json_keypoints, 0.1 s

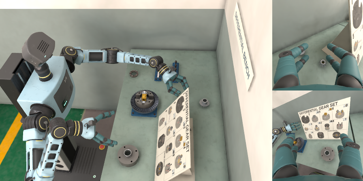R 434 -247 312, 80 37 -48, 22 -92 -33, 112, tips 19 -66 131, 19 66 131, -19 66 131, -19 -66 131. L 729 149 134, 70 -61 -38, -66 -75 0, 47, tips 19 32 131, 19 -32 131, -19 -33 131, -19 32 131. Base. Camera 698 -809 1223, -16 64 -75, 99 14 -8
{"right": {"points": [338.7, -291.3, 369.1, 419.9, -187.1, 333.5, 449.0, -307.9, 289.8], "thumb": [18.6, -65.8, 131.2], "index": [18.6, 65.7, 131.2], "middle": [-18.6, 65.7, 131.2], "ring": [-18.6, -65.7, 131.2]}, "left": {"points": [644.9, 222.1, 179.3, 706.6, 123.6, 134.2, 750.8, 174.5, 134.0], "thumb": [18.6, 31.7, 131.2], "index": [18.6, -31.8, 131.3], "middle": [-18.6, -32.6, 131.0], "ring": [-18.6, 31.9, 131.0]}, "base": [0.0, 0.0, 0.000]}

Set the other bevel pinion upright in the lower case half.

{"right": {"points": [338.8, -291.3, 369.2, 420.0, -187.0, 333.6, 449.1, -307.7, 289.8]}, "left": {"points": [646.1, 191.0, 132.9, 705.1, 90.7, 88.2, 750.7, 140.0, 88.4], "thumb": [18.6, 31.6, 131.2], "index": [18.6, -31.6, 131.2], "middle": [-18.6, -32.2, 130.9], "ring": [-18.6, 32.2, 131.4]}, "base": [0.1, 0.0, 0.000]}
